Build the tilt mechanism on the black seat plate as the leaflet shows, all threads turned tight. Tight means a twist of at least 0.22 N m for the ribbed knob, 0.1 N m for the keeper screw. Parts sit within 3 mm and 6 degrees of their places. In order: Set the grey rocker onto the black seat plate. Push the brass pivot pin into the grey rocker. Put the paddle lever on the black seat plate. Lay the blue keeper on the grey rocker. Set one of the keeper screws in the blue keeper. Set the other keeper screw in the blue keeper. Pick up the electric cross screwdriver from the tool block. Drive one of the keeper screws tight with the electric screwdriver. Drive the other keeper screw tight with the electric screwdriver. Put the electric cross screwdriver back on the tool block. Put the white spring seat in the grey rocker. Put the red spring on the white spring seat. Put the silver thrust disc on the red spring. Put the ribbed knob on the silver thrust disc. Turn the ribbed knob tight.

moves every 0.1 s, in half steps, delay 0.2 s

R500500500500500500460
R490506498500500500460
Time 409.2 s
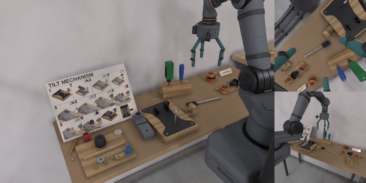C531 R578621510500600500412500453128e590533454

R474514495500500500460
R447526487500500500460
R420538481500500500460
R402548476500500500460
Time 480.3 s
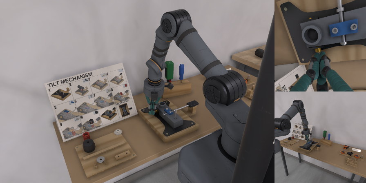C531 R510680492492599514584514448002e531555456

R507498503
hold
R500500500
hold
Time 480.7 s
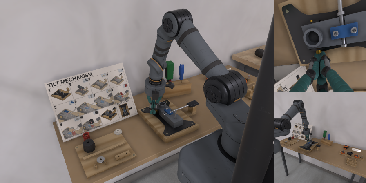C531 R511679493492599514584514448002e533555457

hold
hold
hold
hold
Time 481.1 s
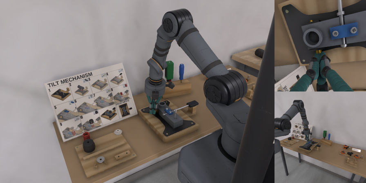C531 R511679493492599514584514448002e532555457

R500496500
R494474498
R492450499504498500540
R508432520513492500540
R531426548518490503540
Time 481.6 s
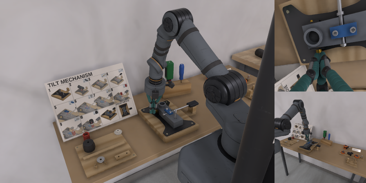C531 R510677493492599514584514448002e533553456

R547426569521488501540
R552430577523488502540
R552430579523488500540
R552430579523488500538
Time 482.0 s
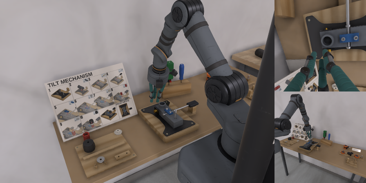C531 R515662501490596526587521456026e541544450

R552430579523490500500
R553430580523490500500
R553428580524490498500
R552430577524490498500
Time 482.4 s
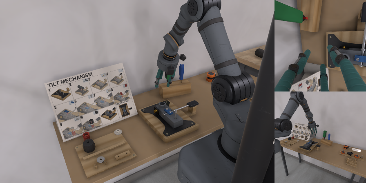C531 R526646518486590541590528468062e554539448

R550430576524490498500
R548436571523490500500
R538448557519494501500
R525466537513496500500
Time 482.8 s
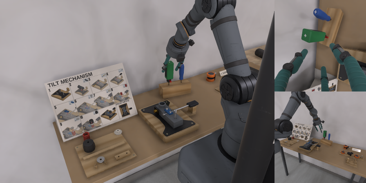C531 R538631535484582554593531480073e565538447

R508484518
hold
hold
hold
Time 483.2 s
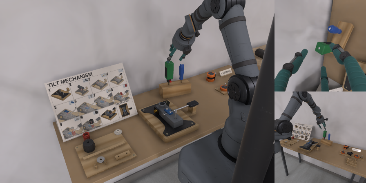C531 R544623543482577561594533487073e572539447

R497510507503500499500
R493522514
R488532521
R488534526
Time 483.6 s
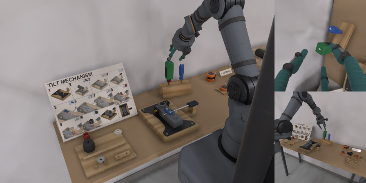C531 R543625544482576562594532487073e571539448

R488540532
R490544539
R490548539
R490546537
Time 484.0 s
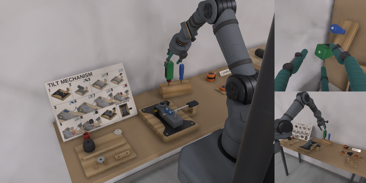C531 R541633551482576562594532487073e568545455

R491534529
R495522519503500499500
R499510508
R499504502
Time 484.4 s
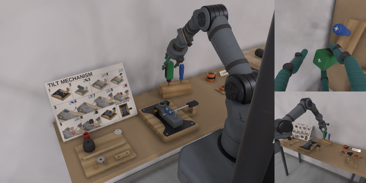C531 R539641558482576562594532487073e565553462

hold
R500500500
hold
R500500500500500500460
R500500500500500500460
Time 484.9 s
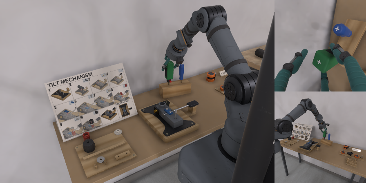C531 R539642558483576563594532487073e565555463

R500500500500500500460
R500500500500500500460
R500500500500500500460
R500500500500500500460
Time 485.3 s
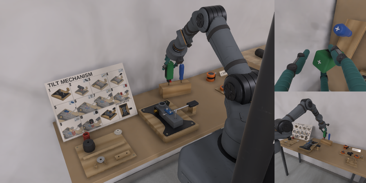C531 R539642558483576563594532487058e565555463

R500500500500500500490
R500500500500500500490
R500500500500500500490
hold
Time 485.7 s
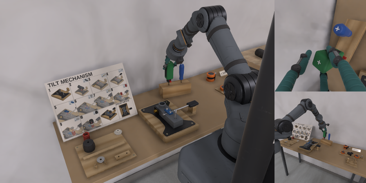C531 R539642558483576563594532487050e565555463

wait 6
R502498501
hold
hold
hold
R500478500
R501456498
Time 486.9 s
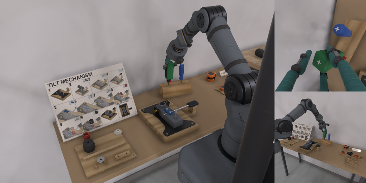C531 R539642558483576563594532487050e565555463

R501426498
R501410498
R499420497
R497444497
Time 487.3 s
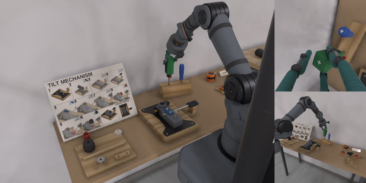C531 R539632558483576563594532487050e566551461

R496470482
R495488457500502500500
R491494422500506500500
R485492392500510500500
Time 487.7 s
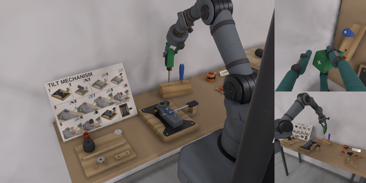C531 R538622555483576563594532487050e566546456

R483492379498510499500e458434412
R482496378496510499500e446446405
R482498382496510499500
R484498387496510499500
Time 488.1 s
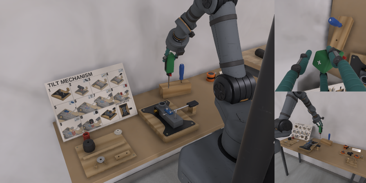C531 R535620533486575565593533482050e562533441

R485496386499510497500
R486496384499512497500
R483502391499512497500
R486508412499508497500
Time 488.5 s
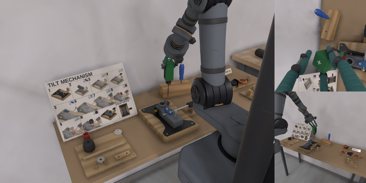C531 R532619509489575565591533477050e550526419

R495512440499506497500
R502508473
hold
R501500503
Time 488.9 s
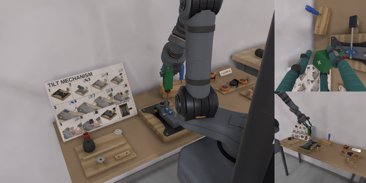C531 R529621492493575565590533472050e538525400

hold
R498500499497500501500
R497504501
R500510504497500503500
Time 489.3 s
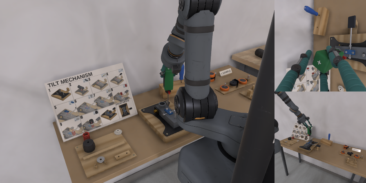C531 R529621492494576565590532471050e537526399

R499512502
R498510499
R499510497
R501508498
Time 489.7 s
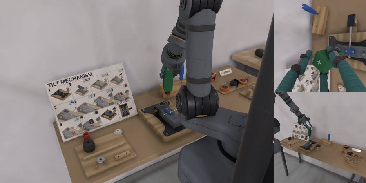C531 R529623493492577563590533471050e538526402

R500512500498500499500
R500514500
hold
hold
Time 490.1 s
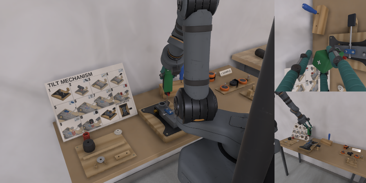C531 R529623493492577564590533472050e536526403

R501516498
hold
hold
hold
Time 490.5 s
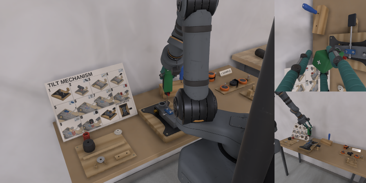C531 R529624493492576564590533472050e536526402

hold
hold
R503516499
hold
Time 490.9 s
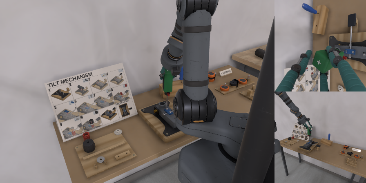C531 R529624493492576564590533472050e535527402

hold
hold
hold
R501514498
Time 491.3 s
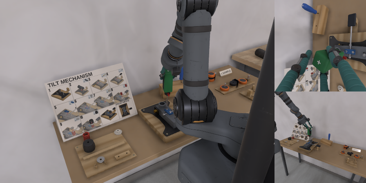C531 R529624493492576564590533472050e535527403

R501514498
R501514498
R501514498
R501514498
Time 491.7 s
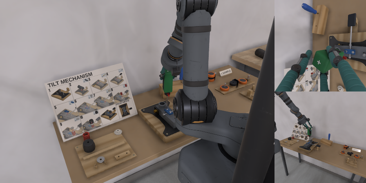C531 R529624493492576564590533472050e535527403

R501514498
R501514498
hold
hold
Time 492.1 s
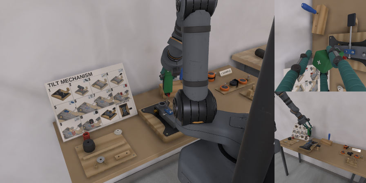C531 R529625493492576564590533472050e535527403

hold
hold
hold
hold
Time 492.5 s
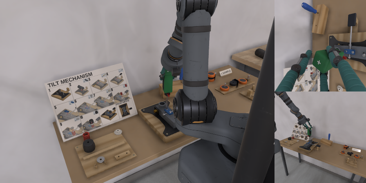C531 R529625493492576564590533473050e535527403

hold
hold
hold
hold
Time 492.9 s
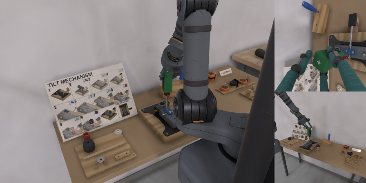C531 R528625493491576564591533474050e536527403

hold
hold
Re488512498
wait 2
R504510501e491512497
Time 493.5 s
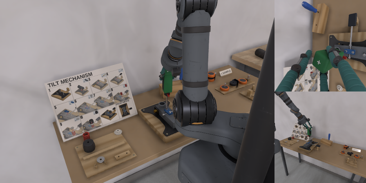C531 R528625493491576564591533473050e535527403

Re491514497
hold
hold
R504508501e495512496
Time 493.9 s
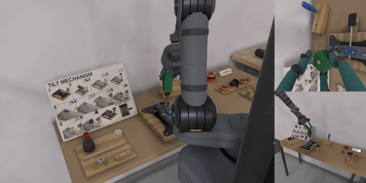C531 R529625493491577563590533473050e534529401

R504504501e496508494
R503500499501504498500e497502501
R503498499501498498500
R502498501501490498500
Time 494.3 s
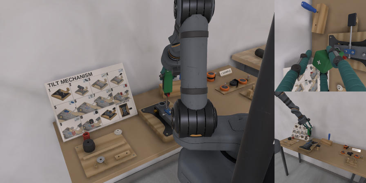C531 R529625493491577563590533473050e533531400

R503492499
R501486498501496498500
R500482500
R501480498500500500500
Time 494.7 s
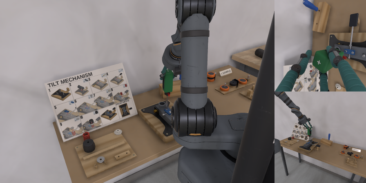C531 R529624493488577563592533477050e534530400

R510480485500504500500
R518486470500508500500
R520496465500510500500
R516506470499508502500
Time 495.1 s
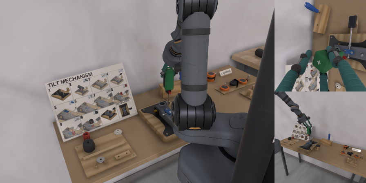C531 R530620491490577563592532475050e534527398

R509508482
R505504493500502500500
hold
hold
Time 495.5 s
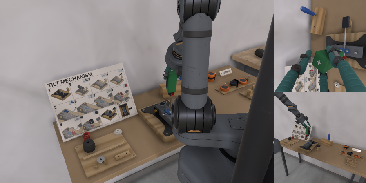C531 R533620486492577563590533471050e534527392

R499504497
R497508497501500498500
R495508496
R498510495
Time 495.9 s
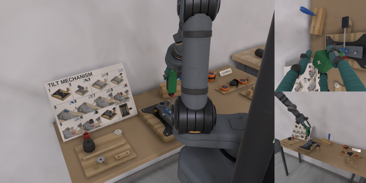C531 R533621486493577563590533471050e534527392

R501510498
R501510498
R501510498
R501510498
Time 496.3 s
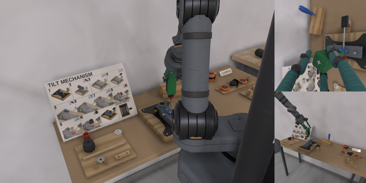C531 R532624485493577564590532471050e534528392

R501512498
R500514500
R500516500
hold
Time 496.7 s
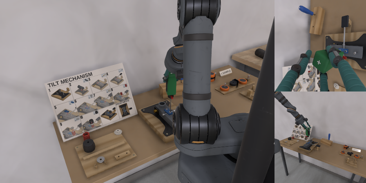C531 R532624485493576564590533471050e534529392

hold
hold
hold
R500516500
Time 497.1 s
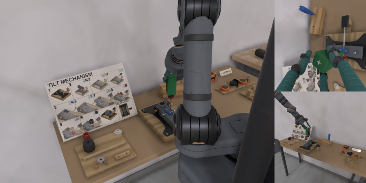C531 R532624485493576564590533471050e534530392

hold
R500516500
hold
hold
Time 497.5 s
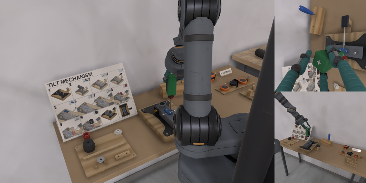C531 R532624485492576564590533471050e534530392

hold
R500516500
hold
hold
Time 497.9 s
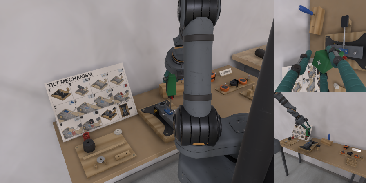C531 R532624485493576564590533471050e534530392

hold
hold
R500516500
hold
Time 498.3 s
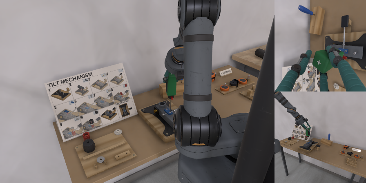C531 R532625485493576564590533471050e534530392

hold
hold
hold
hold
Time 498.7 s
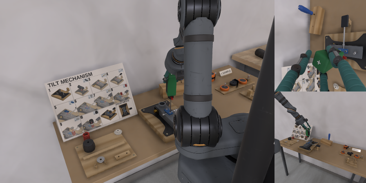C531 R532625485492576564590533472050e534531392

hold
hold
hold
hold
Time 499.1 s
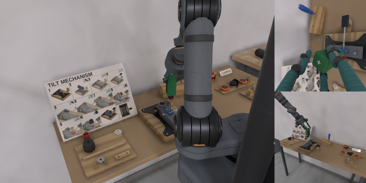C531 R532625485492576564590533473050e535531392

hold
hold
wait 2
Re495498513
R501514498e494494515
